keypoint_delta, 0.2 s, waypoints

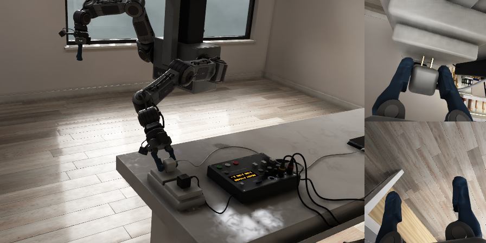R -452 408 1777, -6 99 -11, -28 9 96, 72. L -4 577 1083, 41 63 -66, 85 0 53, 32. Base. Camera 645, 3 37 93, 100 -7 0

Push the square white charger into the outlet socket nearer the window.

R500500500501500499501500499 L496510507478486473533485508 B500500500
